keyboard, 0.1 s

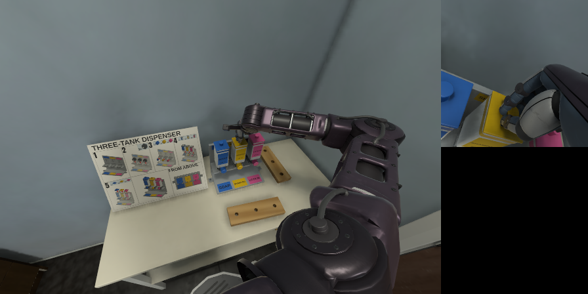R 78 433 478, -5 100 3, 3 -3 100, 2, tips 13 30 103, 21 39 103, 3 50 105, -9 36 47, -18 35 42. Base. Head -36 45. Camera 680, 0 71 71, 100 0 0

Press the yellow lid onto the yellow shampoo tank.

> r3 x2 thumb 0 -4 2 index 0 1 1 middle 0 2 1
